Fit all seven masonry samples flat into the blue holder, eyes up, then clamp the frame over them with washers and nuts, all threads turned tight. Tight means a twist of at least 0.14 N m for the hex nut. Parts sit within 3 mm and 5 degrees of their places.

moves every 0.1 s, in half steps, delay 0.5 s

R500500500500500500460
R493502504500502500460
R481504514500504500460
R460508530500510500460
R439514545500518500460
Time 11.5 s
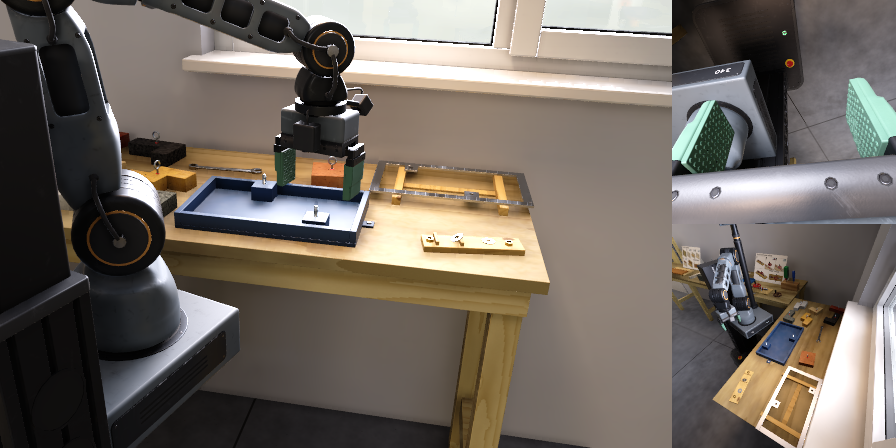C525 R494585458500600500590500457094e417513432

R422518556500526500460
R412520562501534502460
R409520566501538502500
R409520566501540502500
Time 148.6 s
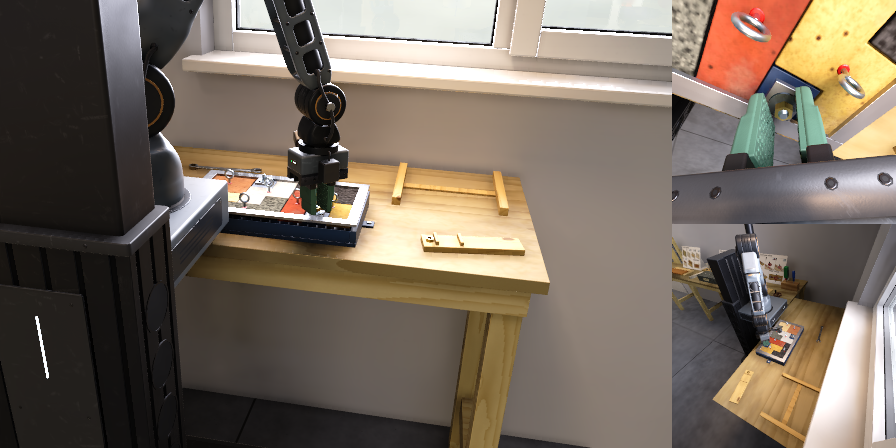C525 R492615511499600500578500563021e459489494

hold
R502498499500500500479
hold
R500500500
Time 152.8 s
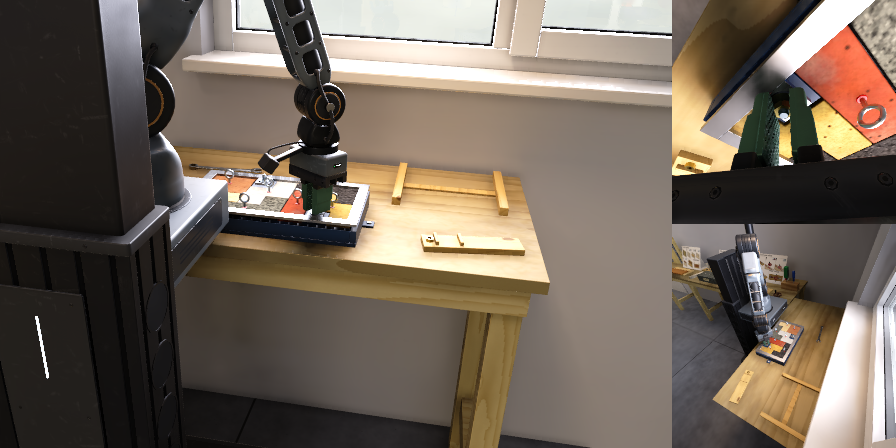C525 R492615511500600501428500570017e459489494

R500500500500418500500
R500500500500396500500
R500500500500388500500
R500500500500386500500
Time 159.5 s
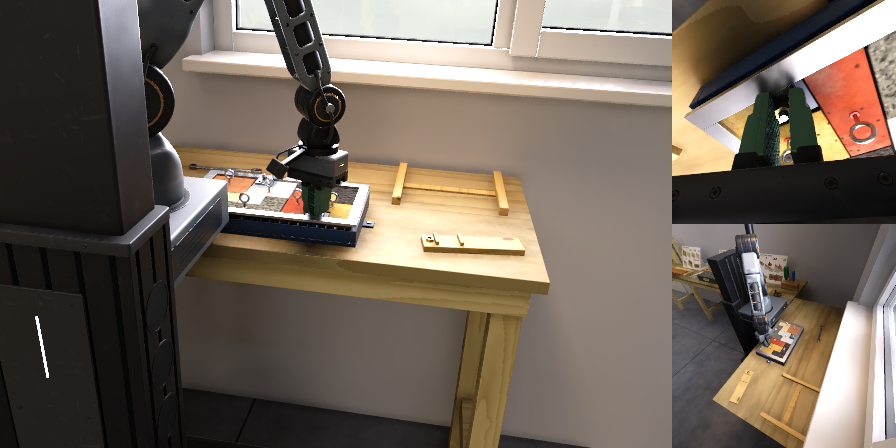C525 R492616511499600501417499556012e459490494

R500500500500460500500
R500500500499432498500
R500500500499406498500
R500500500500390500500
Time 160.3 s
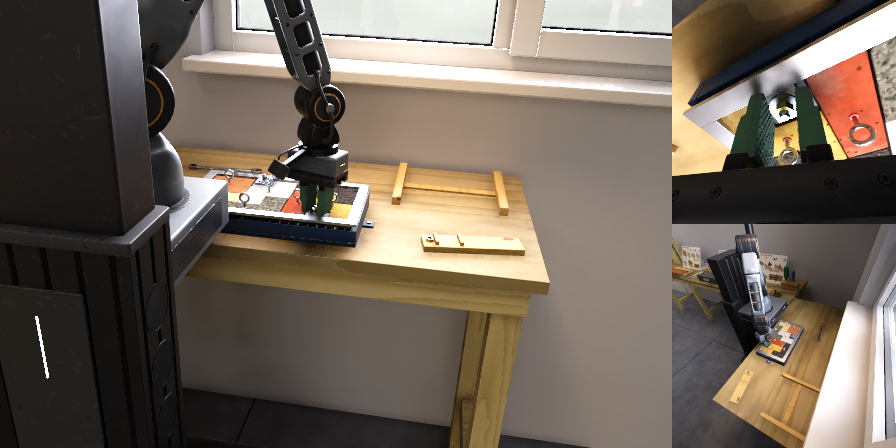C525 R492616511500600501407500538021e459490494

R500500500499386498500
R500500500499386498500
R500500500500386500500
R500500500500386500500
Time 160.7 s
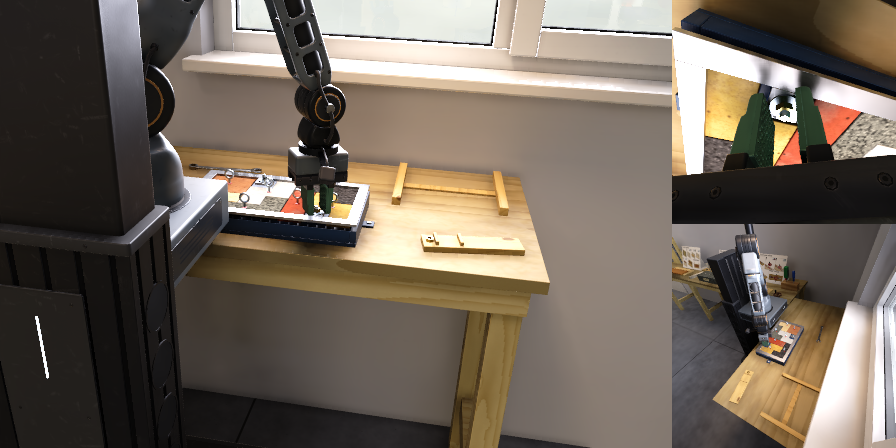C525 R492616511499600501411500454021e459490494

R500500500500386500500
R500500500500386500500
R500500500500386500500
R500500500500386500500
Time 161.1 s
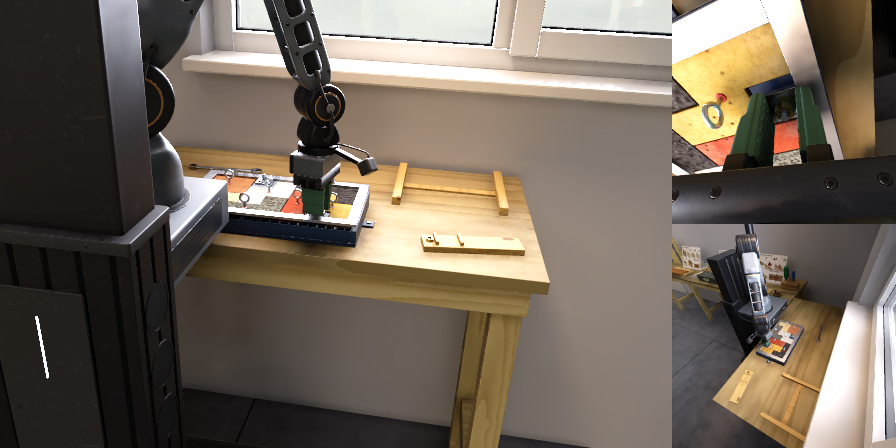C525 R492616511500600500477500403021e459490494

R500500500500386500500
R500500500500386500500
R500500500499386498500
R500500500499386498500
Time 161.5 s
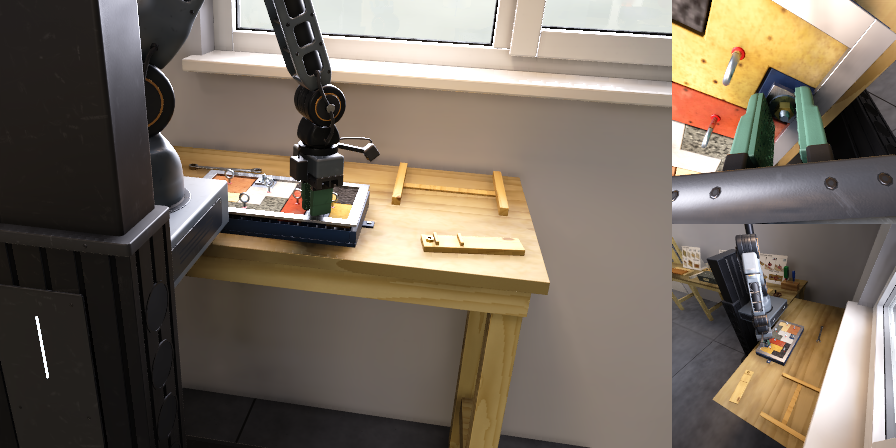C525 R492616511499600500559500419021e459490494

R500500500500384500500
R500500500500386500500
R500500500500386500500
R500498500500398500500
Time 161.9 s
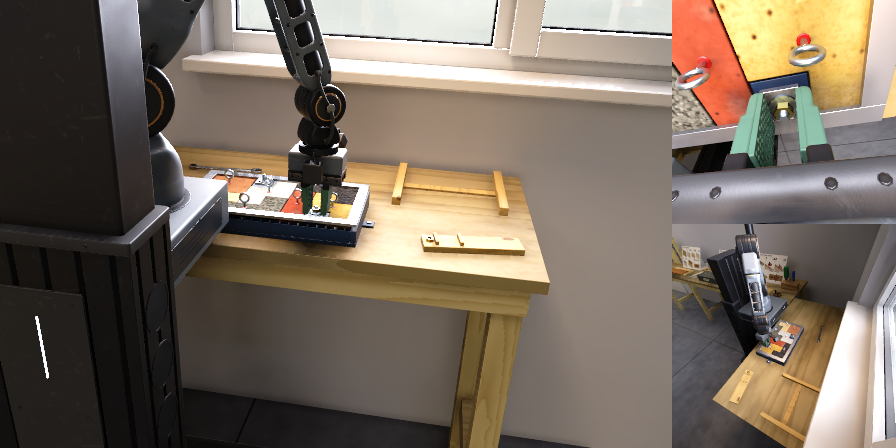C525 R492616511499600500600501492021e459490494

R500498500500418500500
R500500500500446500500
R500500500500476500500
hold
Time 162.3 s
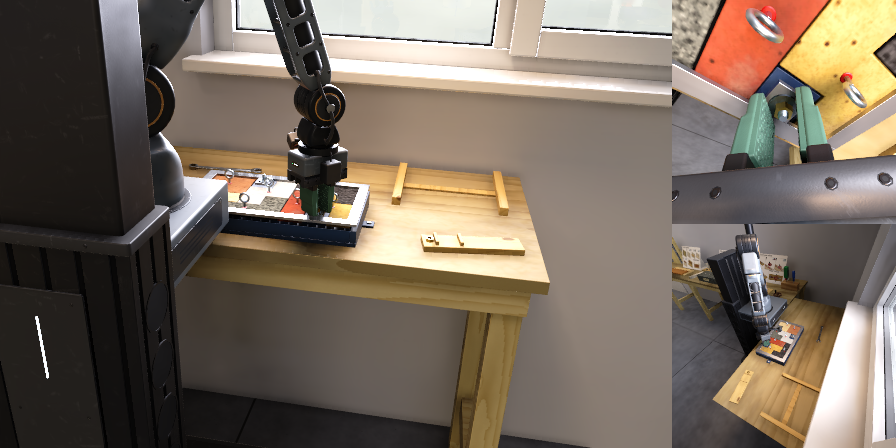C525 R492616511500600500570500571021e459490494

hold
hold
R500500500500500500479
hold
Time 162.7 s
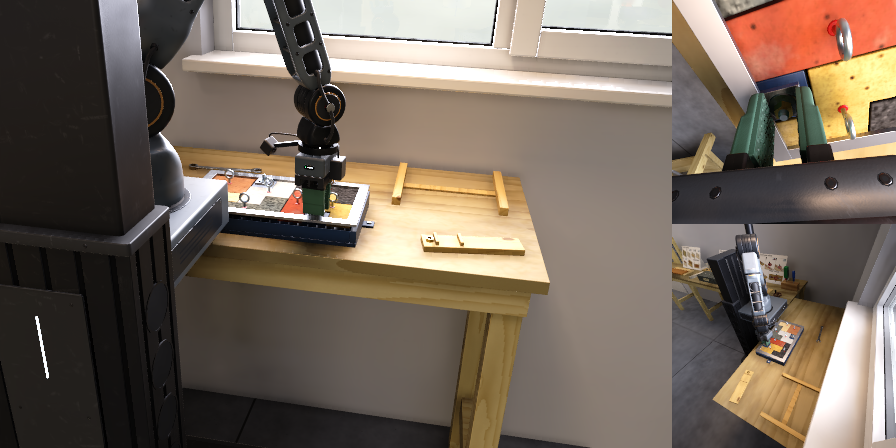C525 R492616511500600500524500597021e459490494

hold
hold
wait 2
R500500500500514500500
R500500500500540500500
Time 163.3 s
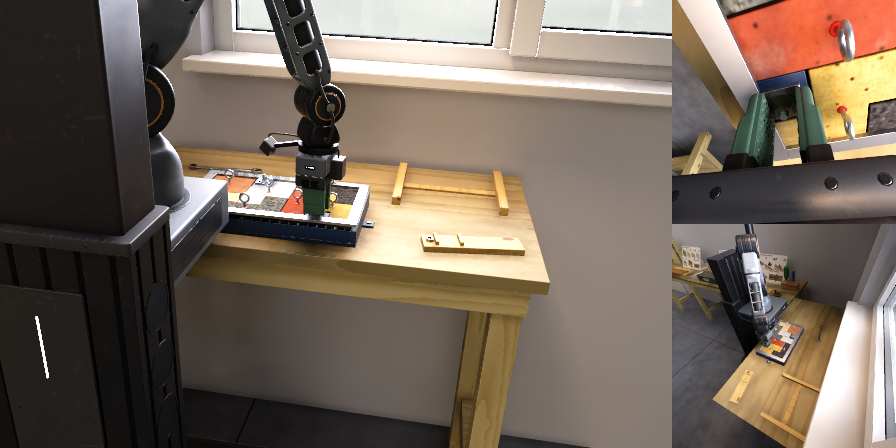C525 R492616511500600500524500597019e459489494

R500500500500568500500
R501500502500592500500
R501500502500606500500
R501500502500610500500
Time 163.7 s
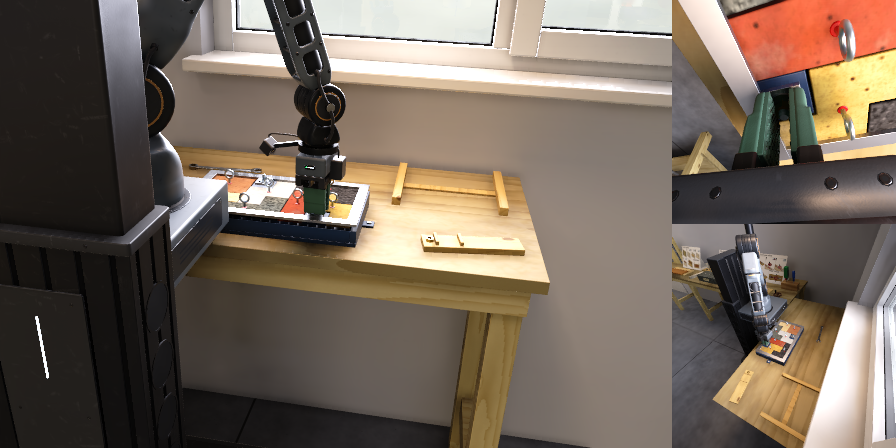C525 R492616511500600500525500597012e459489494

R501500502500612500500
R501500502500612500500
R501500502500612500500
R502500501500612500500
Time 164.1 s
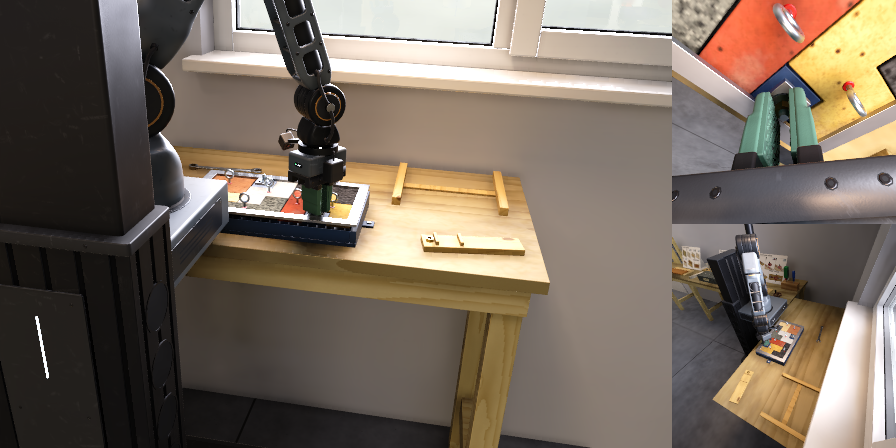C525 R492616511500600500573500568012e459490494

R502500501500610500500
R502500501500610500500
R502500501502612499500
R502502501502612499500
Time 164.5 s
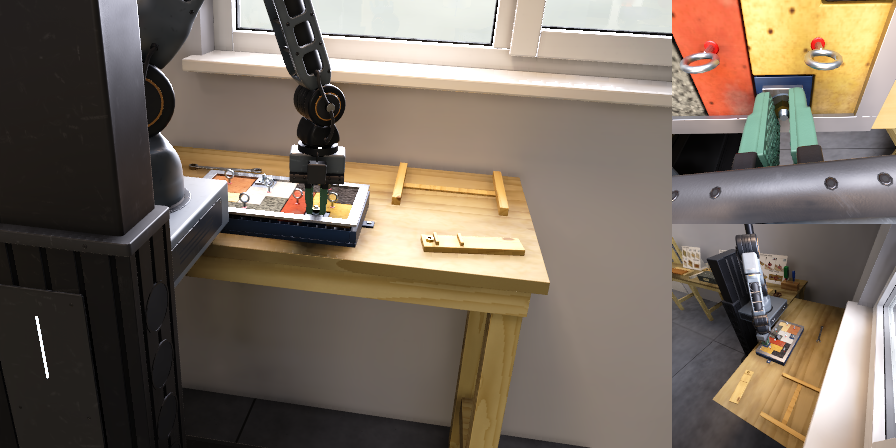C525 R492616511500600500600500490012e459490494

R502502501500612500500
R502502501500612500500
R502502501500612500500
R502502501500610500500
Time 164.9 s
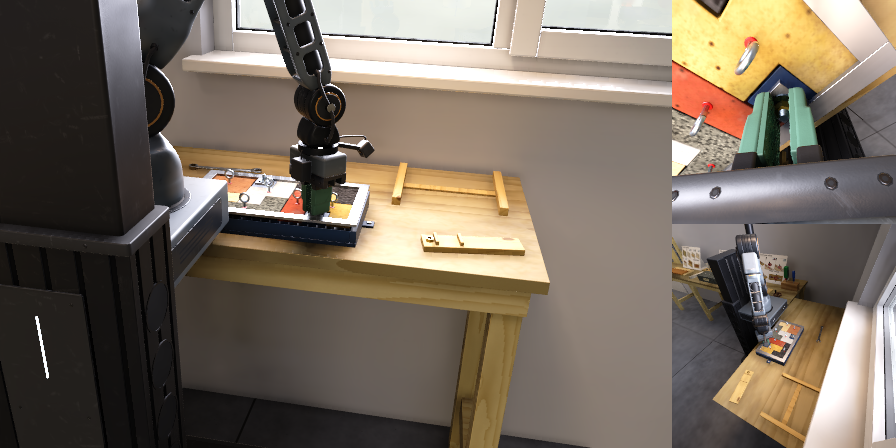C525 R492616511499600500559500420012e459490494

R502502501500610500500
R502502501500612500500
R502502499500612500500
R502502499500612500500
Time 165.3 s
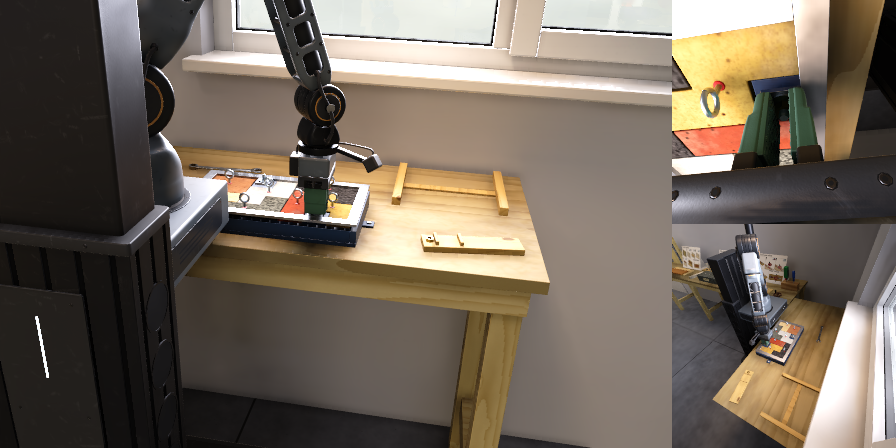C525 R492616511499600500479500402012e459490494

R502502499500600500500
R502502499500584500500
R502502499500568500500
R502502499500556500500
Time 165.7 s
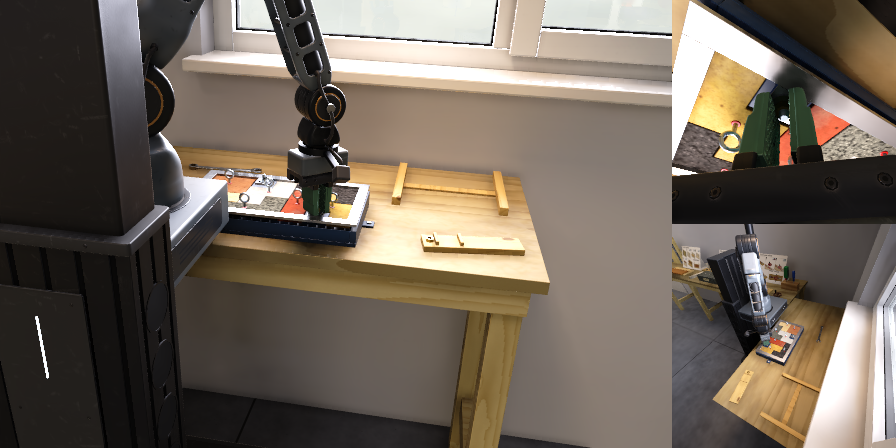C525 R492616511499600500413499451012e460490494

R502500499500552500500
R502500499500552500500
R502500499500552500500
R502500499500552500500
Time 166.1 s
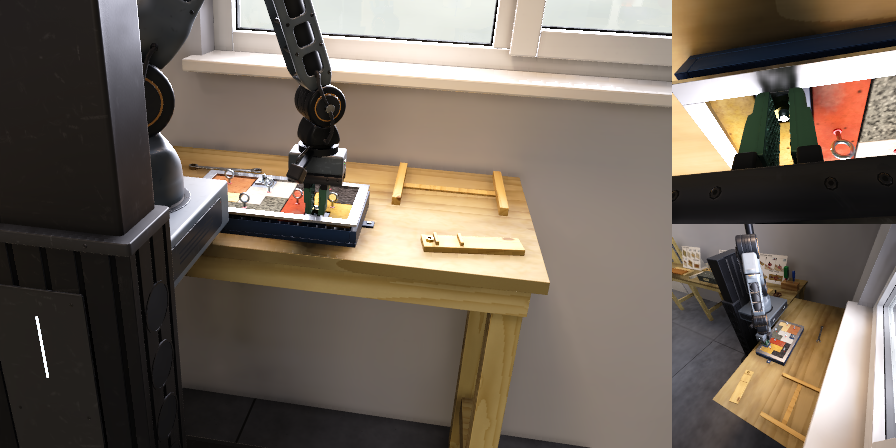C525 R492616511499600501402499519012e460490494

R502500499499540498500
hold
R500500500500506500500
hold
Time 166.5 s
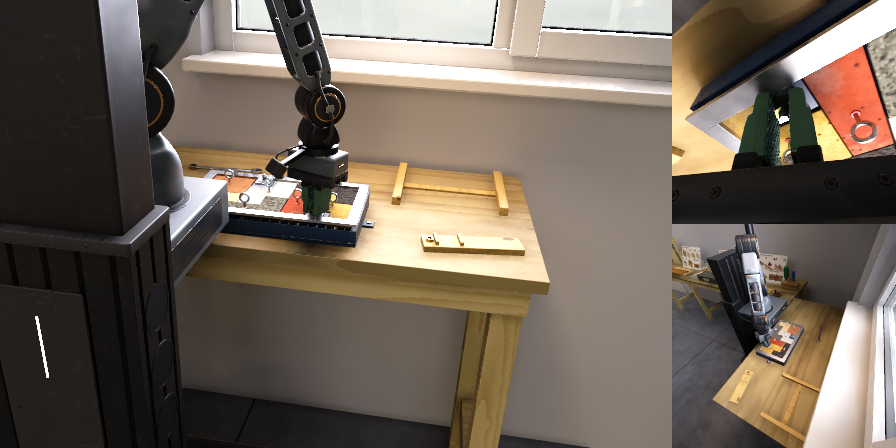C525 R492616511499600501417499556012e459490494

hold
R500500500500494500510
R500500500500490500509
R500500500500492500500
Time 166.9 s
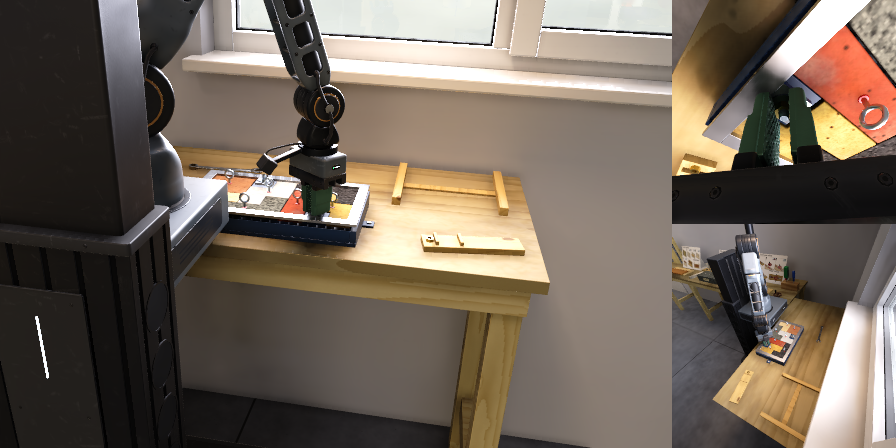C525 R492616511500600501431499572012e459490494

hold
hold
hold
hold
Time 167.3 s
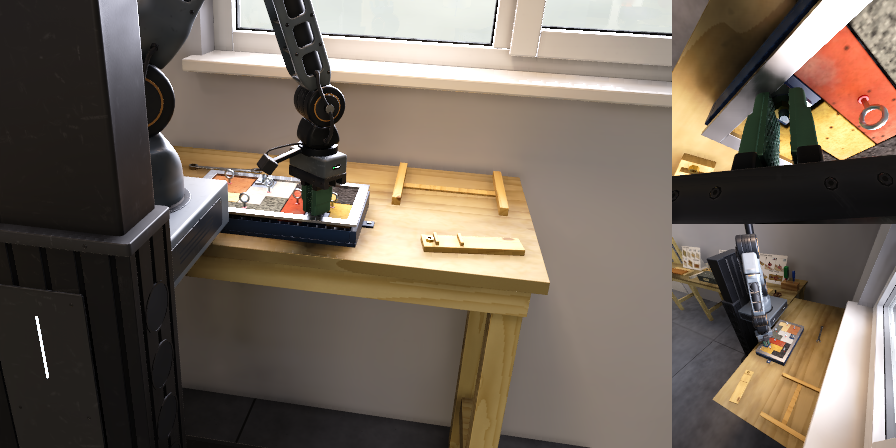C525 R492616511500600501429499571012e459490494

hold
R500484500
R506468498500496500500
R534464495500468500500
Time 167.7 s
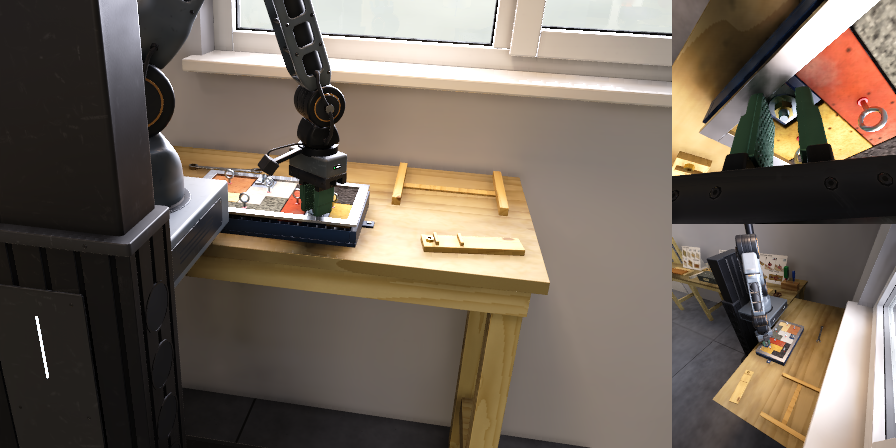C525 R492616511500600501428499569021e459490494

R562468491498438501500
R574482490498420501500
R572494488500414500500
R568498489500412500500
R566500490499410498500
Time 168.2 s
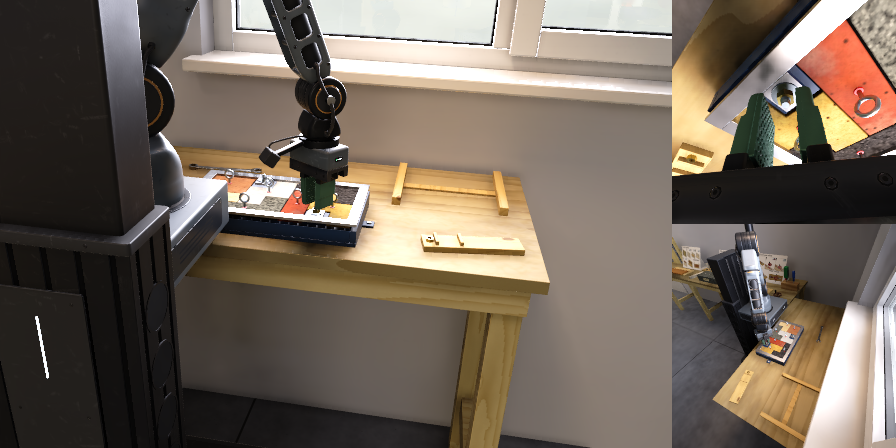C525 R493611510500600501425499566021e457488492

R561500489499410498500
R559500490500410500500
R560500492500410500500
R562500491500412500500
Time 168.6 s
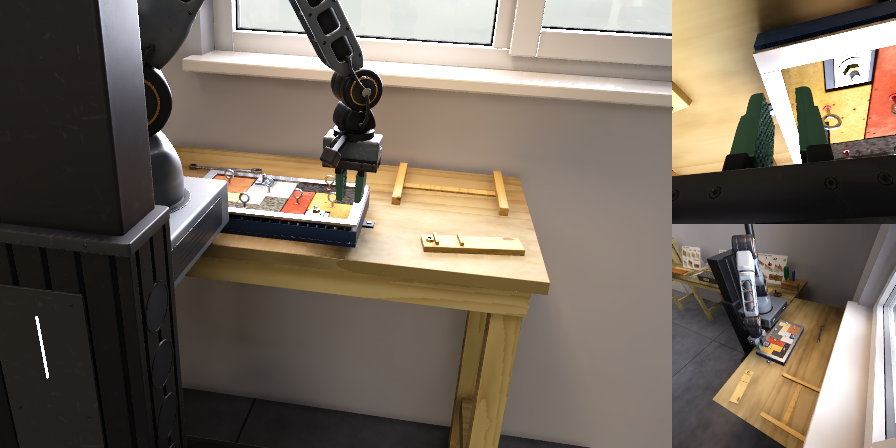C525 R509608508499600500401499512021e461490491

R562502491500412500500
R563508489500412500500
R556528491499414498500
R544548494501420498500
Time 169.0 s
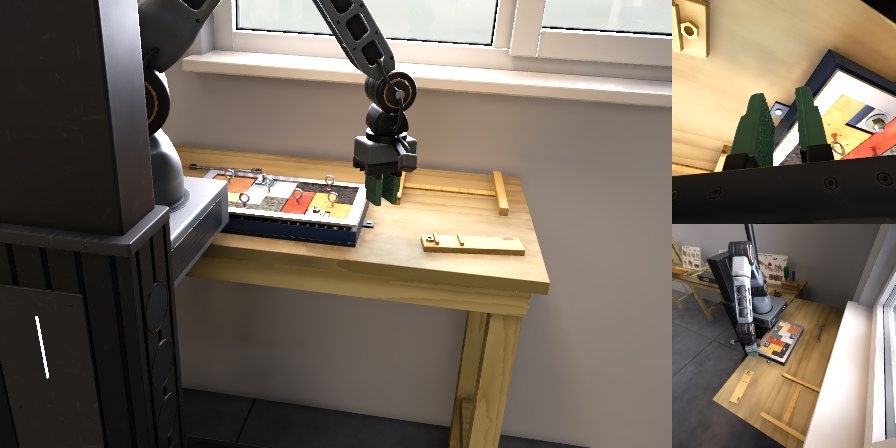C525 R522608506499600500416499446021e468494490

R524550497500442500500
R508540498500464500500
R500522500499482498500
hold
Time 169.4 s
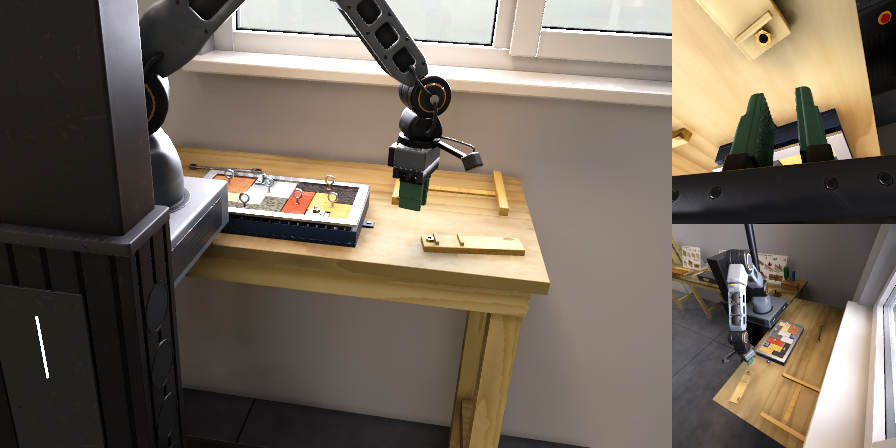C525 R536609504499600500467500406021e476500489

hold
hold
hold
R500504500500504500500
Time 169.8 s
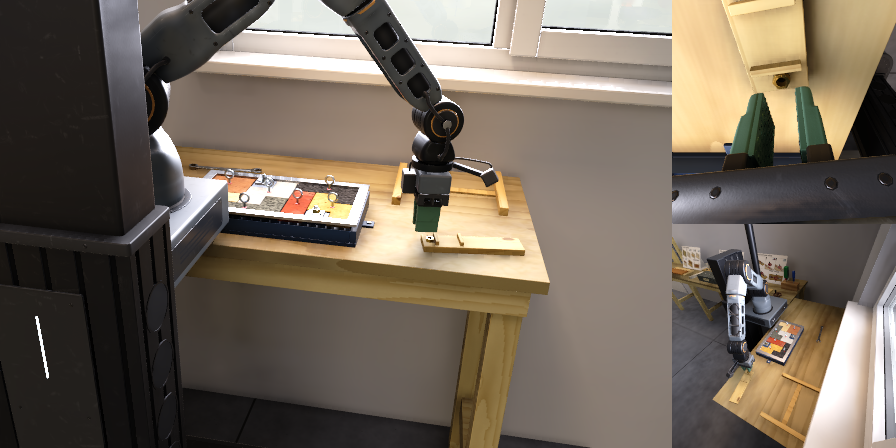C525 R541619503499600500505500400021e484508490

R500510500500506500500
R498516501500508500500
R499518502500510500500
R499520502500508500500
R500516500
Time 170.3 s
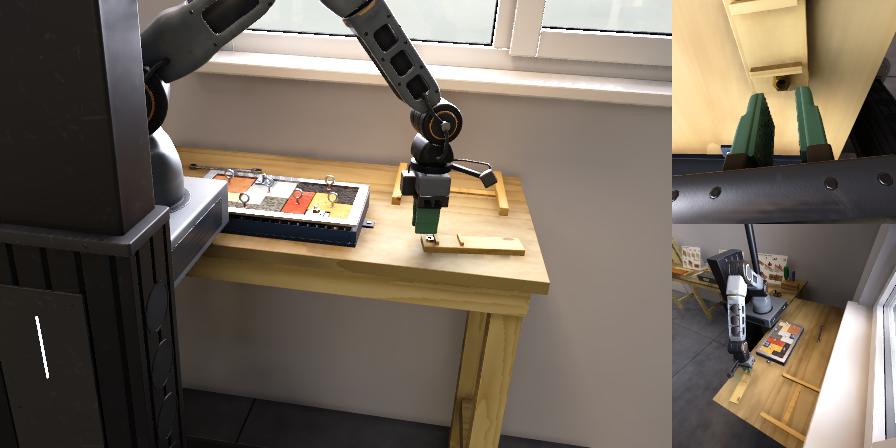C525 R541619503500600500506500400021e484508490

R500508500
R500502500
hold
R500500500500500500479
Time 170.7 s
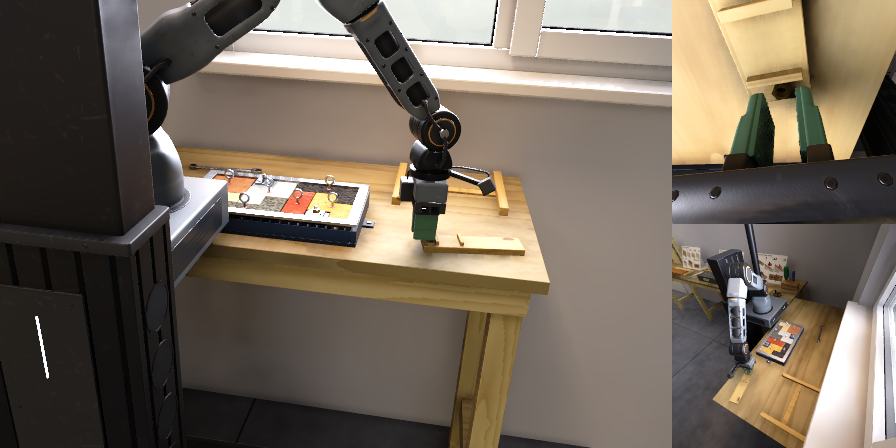C525 R540623504500600500499500400021e485510490

hold
hold
hold
hold
hold
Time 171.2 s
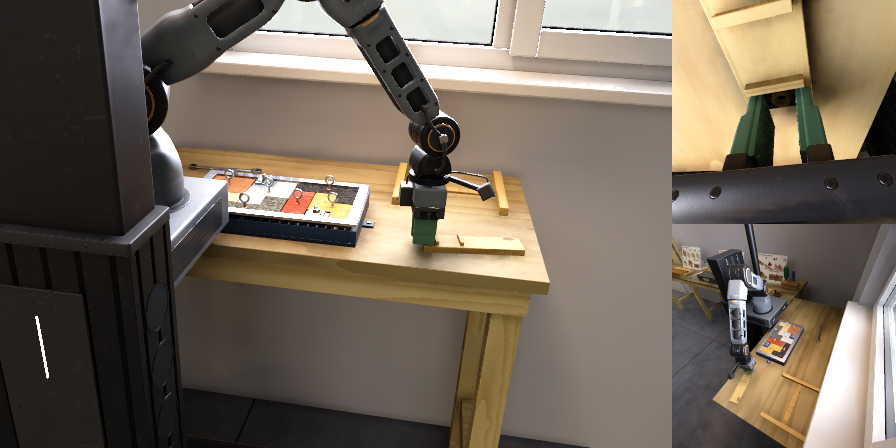C525 R540625504500600500499500400021e486511491

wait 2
R500484500
R500462500500496500500
R494434502500470500500
R486418508501442502500
R465436524501424502500
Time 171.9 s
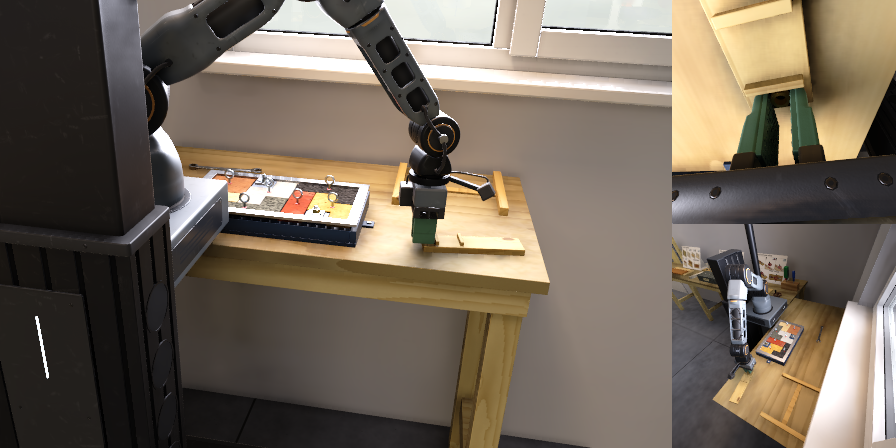C525 R540625504500600500499500400014e486511491

R444468536500416500500
R437490542500412500500
R438498540500410500500
R442500537501410502500
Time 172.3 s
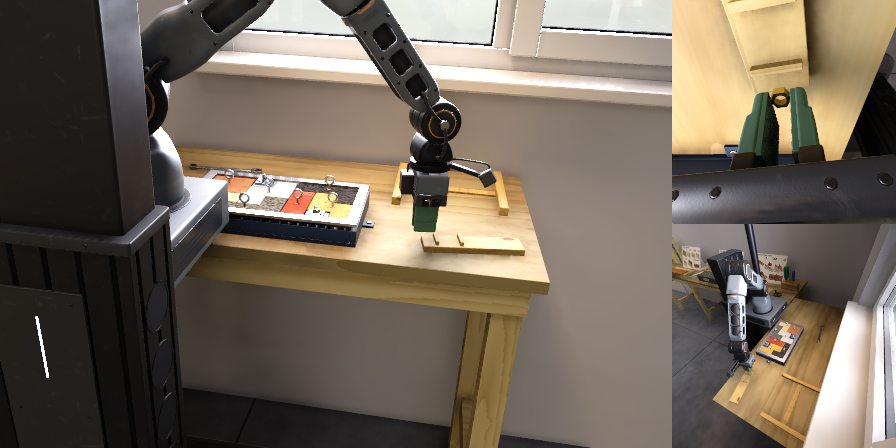C525 R540617504500600500508500400014e482506490

R444500536501412502500
R446500536500412500500
R449500535500410500500
R449500533500410500500
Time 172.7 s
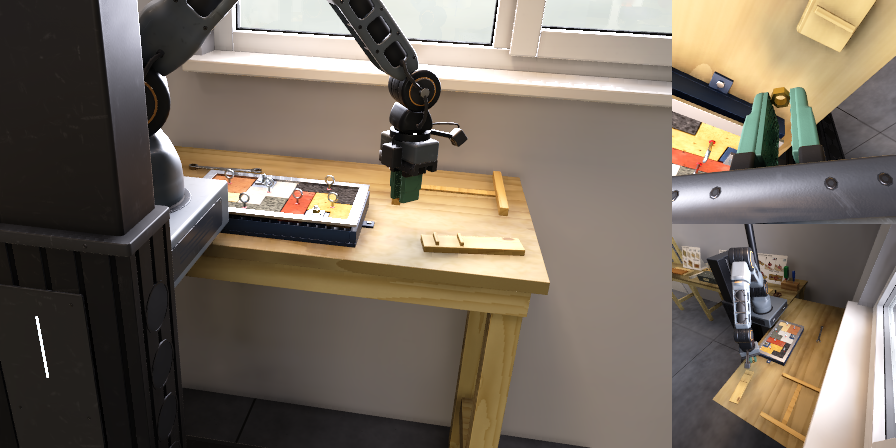C525 R530607511500600500565500424014e473498492

R449500535500412500500
R449500533500412500500
R449500533501412502500
R449500533501412502500
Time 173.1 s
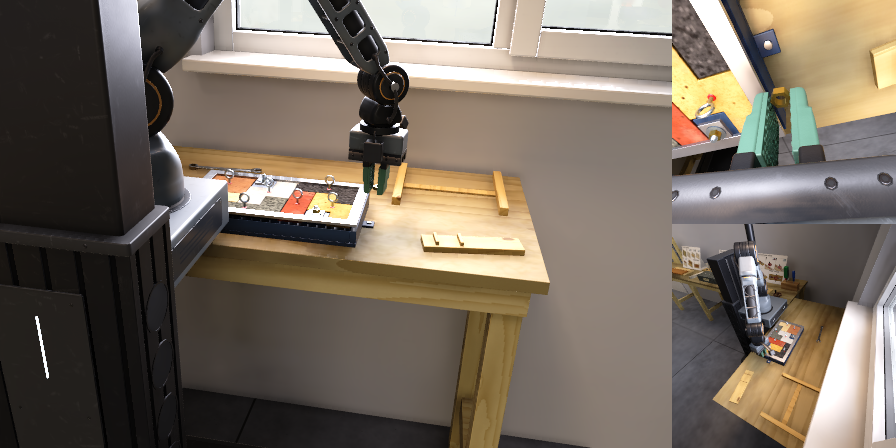C525 R517607519500600500598500481014e466494496

R449500535500410500500
R448500535500410500500
R446500536500412500500
R444500536500412500500
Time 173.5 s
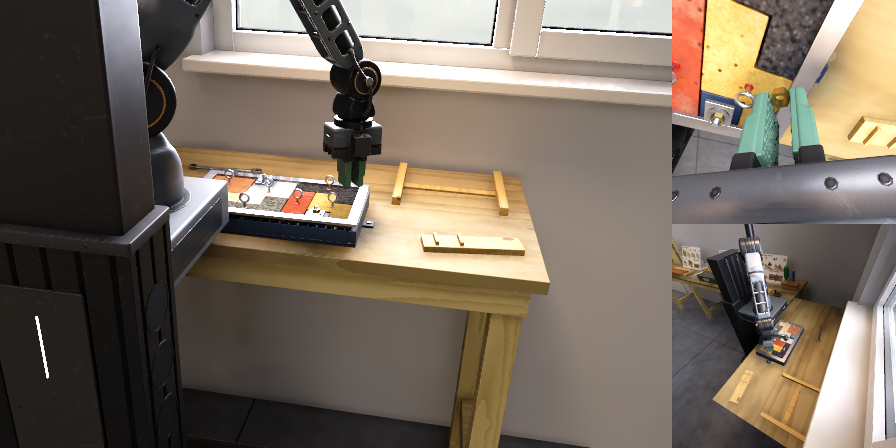C525 R506607526500600499588500547014e461492499

R442500537501412502500
R437500540501410502500
R431500544501412502500
R426502548500416500500
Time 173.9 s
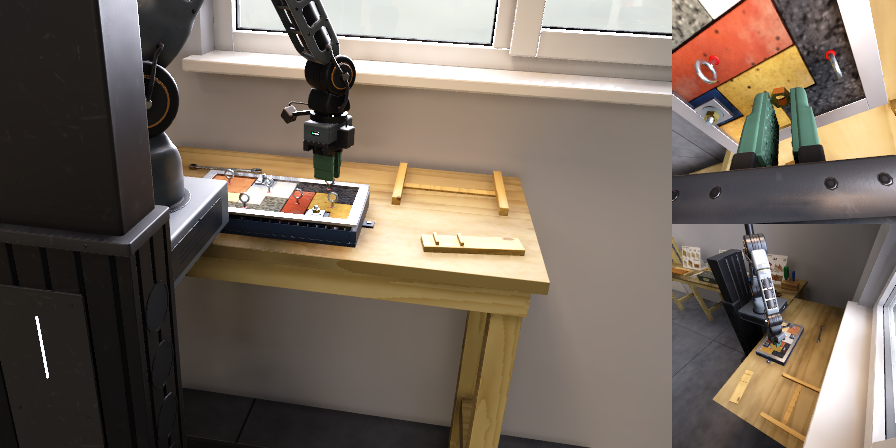C525 R495607533500600499539501592014e455490502

R427506549500424500500
R448518535501452502500
R476526517501480502500
R493518506501494502500
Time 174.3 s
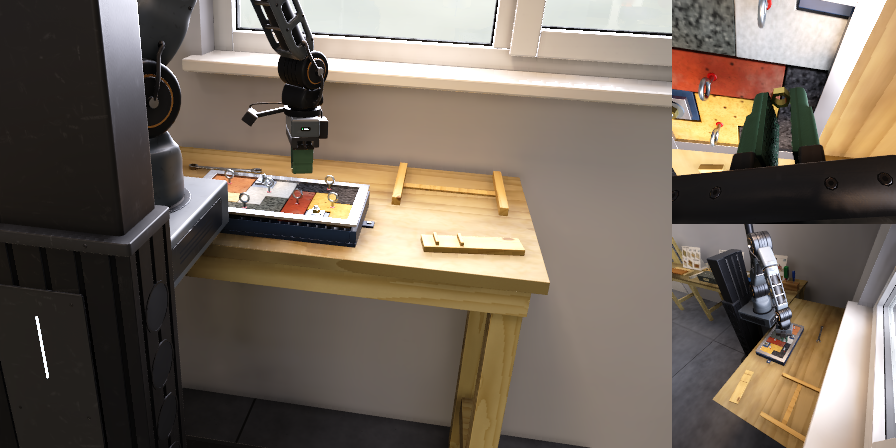C525 R482608542500600499472501596014e449489505

hold
hold
hold
hold
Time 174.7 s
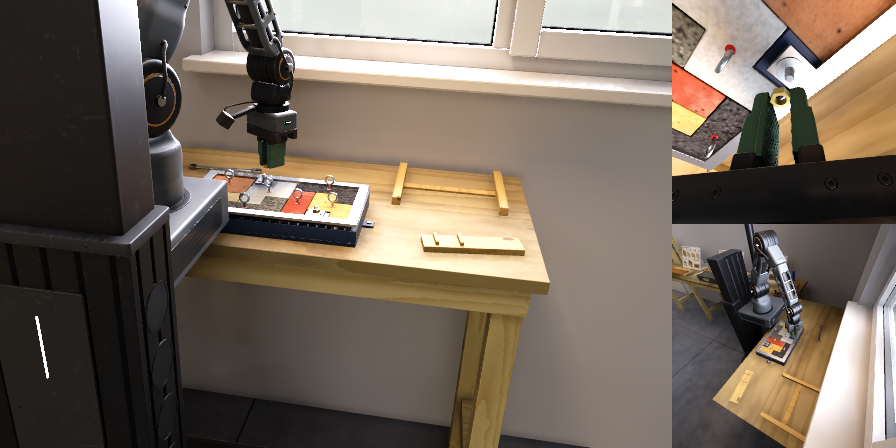C525 R467609551501600499427501569014e444489510

hold
hold
R501502498
R501504498
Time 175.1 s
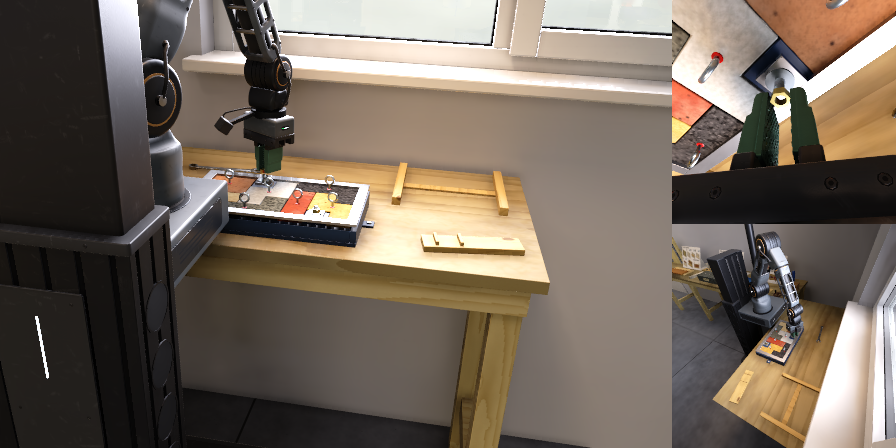C525 R466612552500600499425500567014e444490512

R500506500
R500506500
R500504500
R500502500
R500502500
R500504500
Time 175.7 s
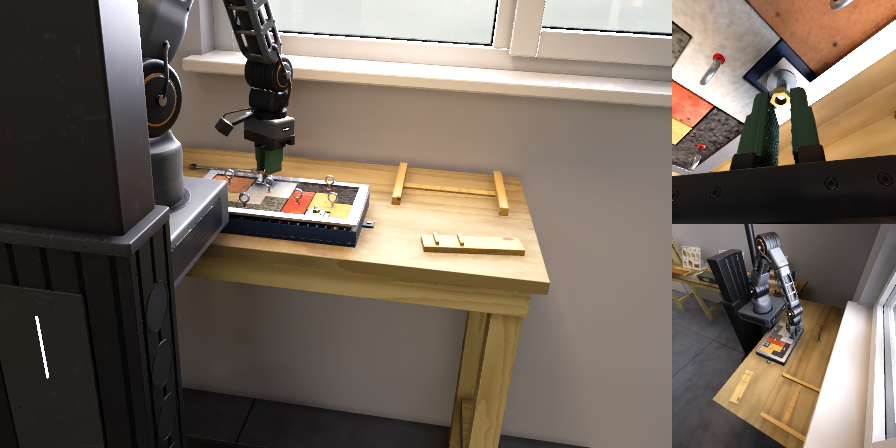C525 R466612551500600499426500567014e445491512

R500506500
hold
R500504500
hold
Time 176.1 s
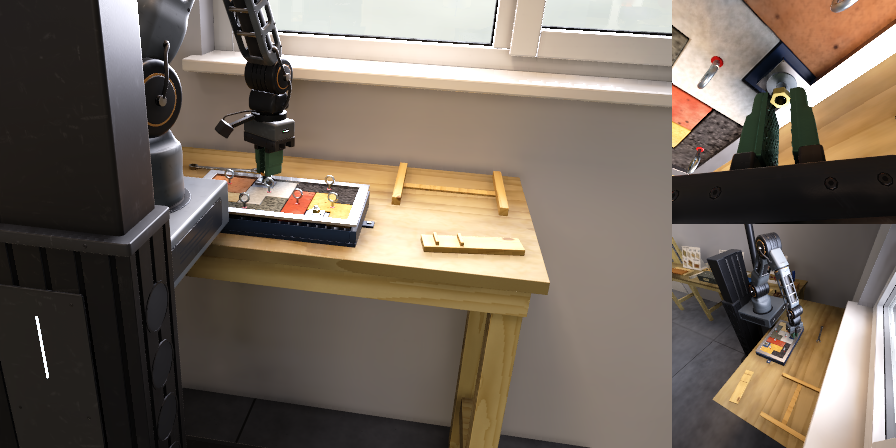C525 R466613551500600499426500567014e445491513

R500500500
hold
hold
hold
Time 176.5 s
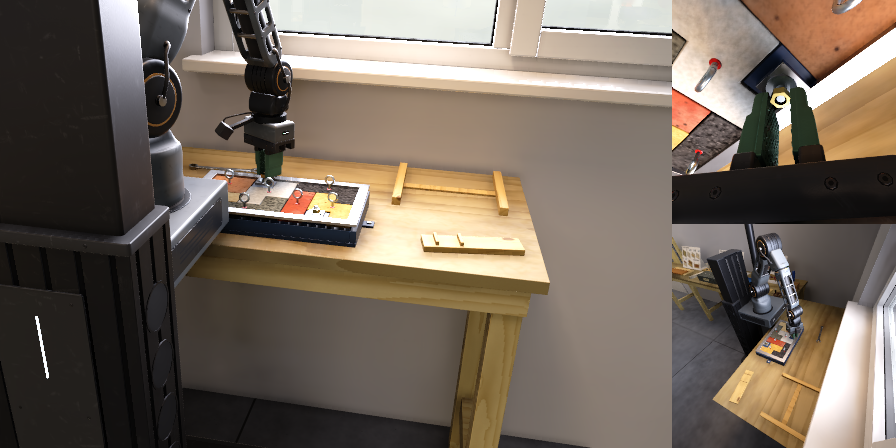C525 R466614551500600499426500567014e445491514

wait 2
R503500497500526500500
R505500495500558500500
R506500492500586500500
R505500488500604500500
R503500487499612498500
R501500487499614498500
R496500487500614500500
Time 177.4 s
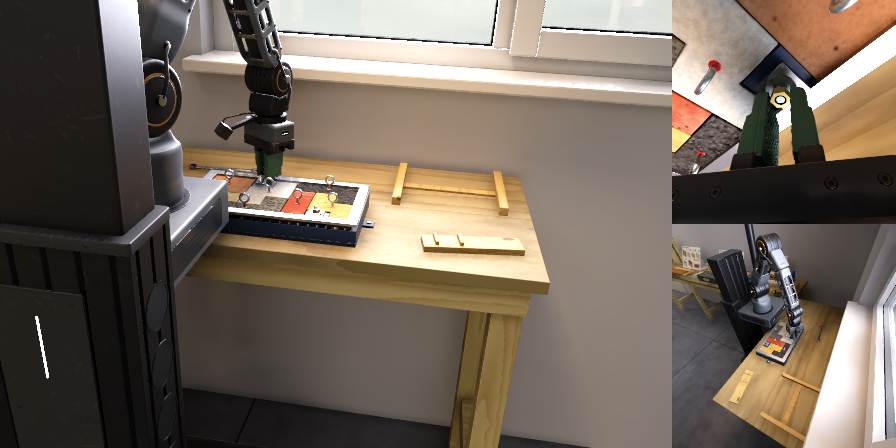C525 R466614551500600499431500572014e445492514

R495500489498614501500
R491500490498614501500
R490500493500616500500
R488500495500616500500
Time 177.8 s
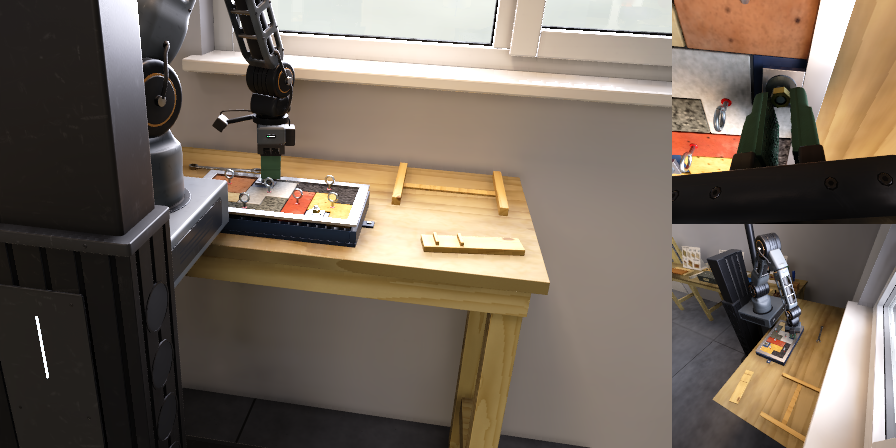C525 R467614549500600500498500600014e446491513

R487500497498614501500
R487500499500614500500
R487500504500616500500
R489500505501616502500
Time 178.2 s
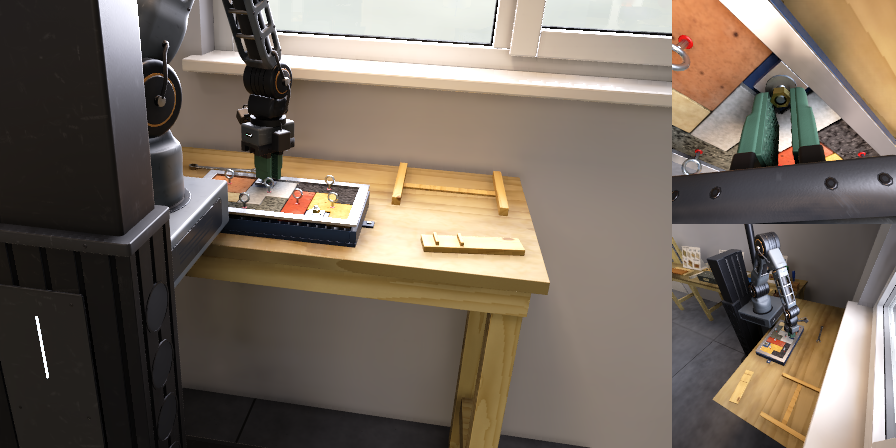C525 R466614546500600499575500566014e445490511

R490500507501614502500
R493500510500614500500
R493500512500614500500
R497500513500616500500
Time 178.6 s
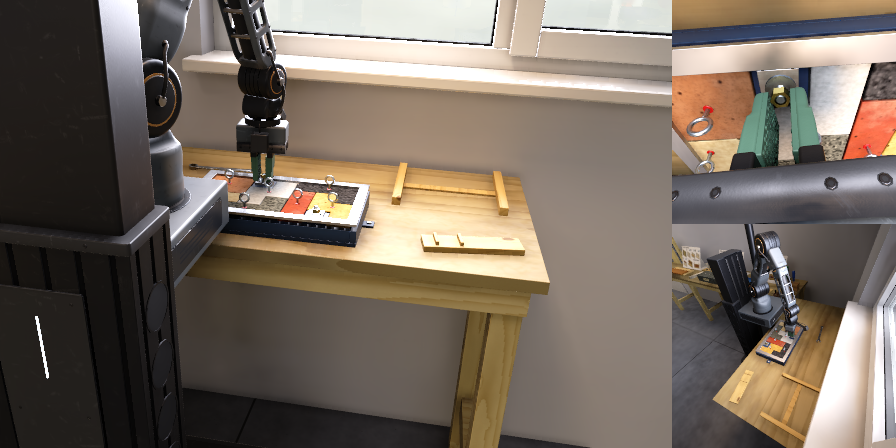C525 R464614546500600499599500485014e444490511

R499500513500616500500
R502500514500614500500
R506500513500614500500
R507500510500614500500
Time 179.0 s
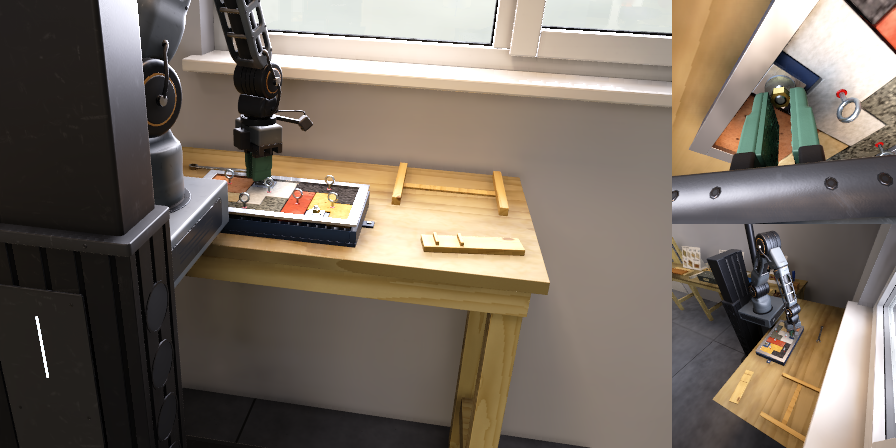C525 R461614547499600499552500415014e443490512

R509500510499616498500
R512500507499616498500
R512500505500610500500
R511500501500592500500
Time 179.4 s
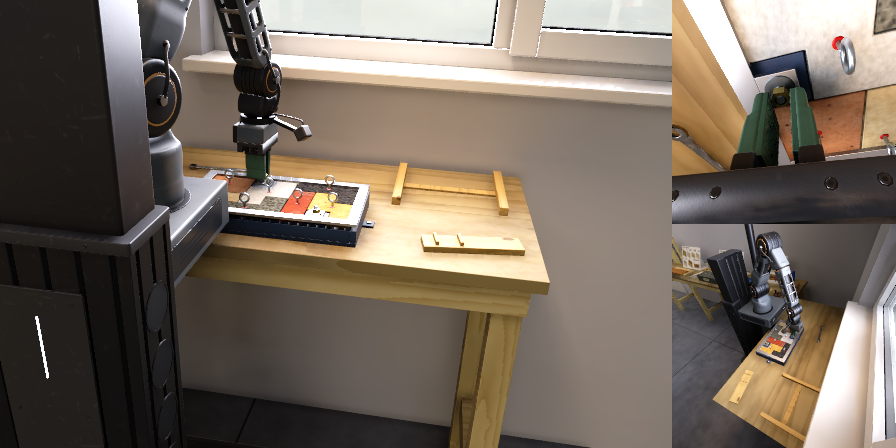C525 R461614550499600499468499405014e443491513

R508500500499570498510
R504500499499540498507
R502500499
hold
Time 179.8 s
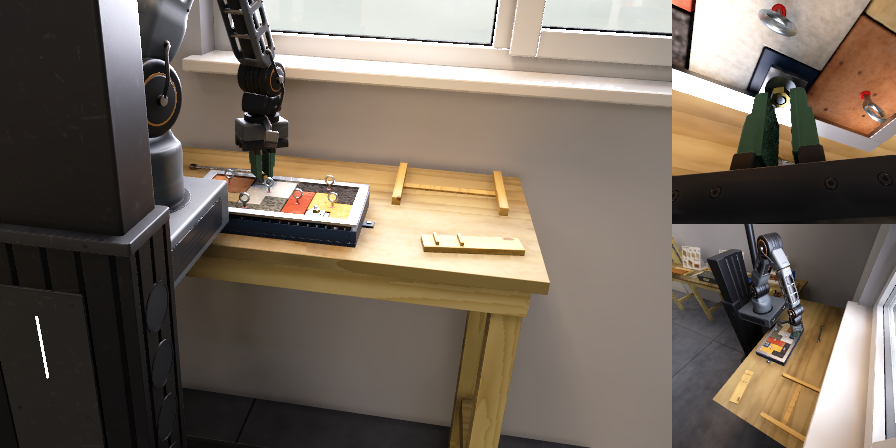C525 R463614552499600500407499464014e444491514

R500500500500494500500
R496500499500474500500
R493500498500446500500
R493500496500418500500
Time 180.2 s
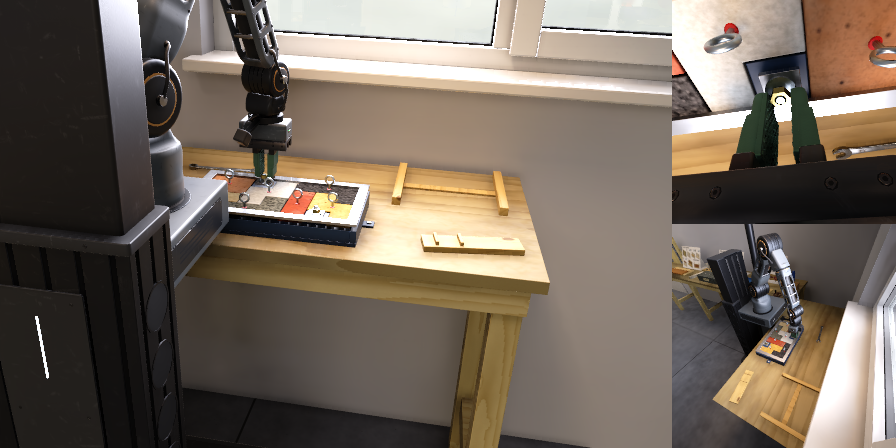C525 R465614552500600500401500516019e445492514

R492500494500396500500
R493500491501386502500
R495500491501386502500
R500500492500386500500
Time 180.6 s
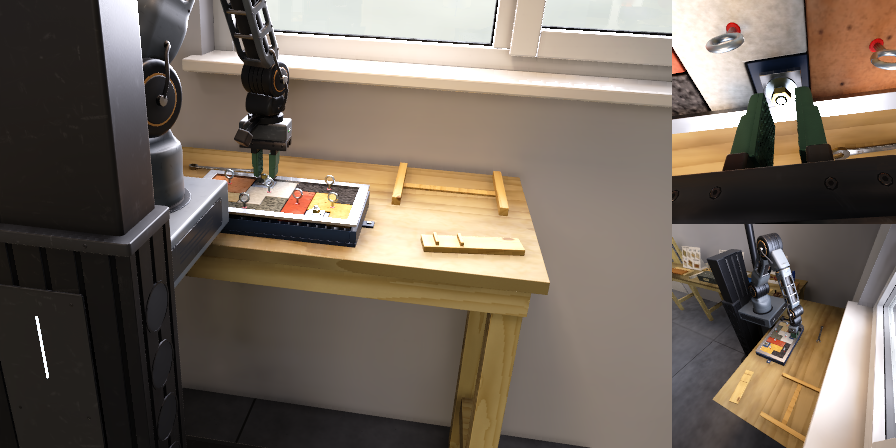C525 R464614552500600500400500509021e445492514

R502500493500386500500
R504500493500386500500
R505500495500386500500
R505500496500386500500
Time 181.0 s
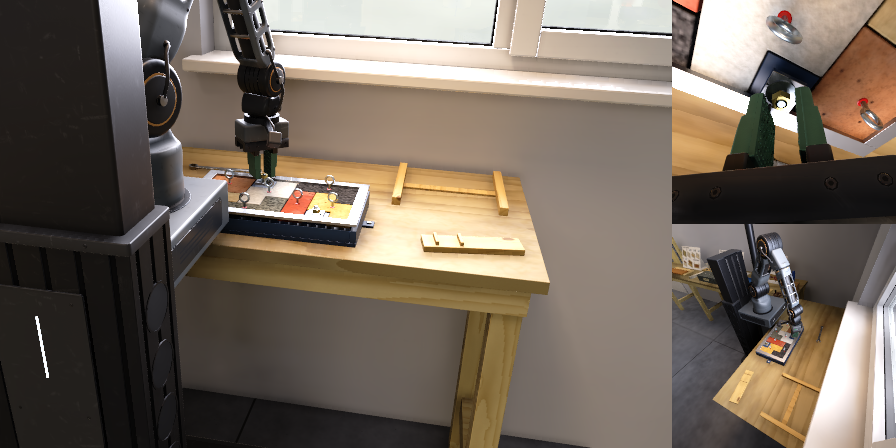C525 R463615551499600500420499440021e444491514

R504500501500386500500
R504500501501386502500
R502500501501386502500
R502500501500386500500
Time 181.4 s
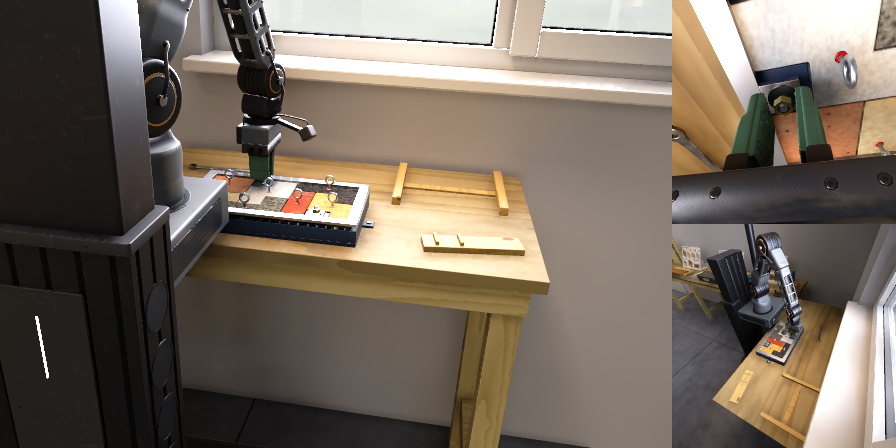C525 R463615549499600499494499400021e444491513

R500500500500386500500
R500500500500386500500
R500498500502386499500
R500498500502386499500
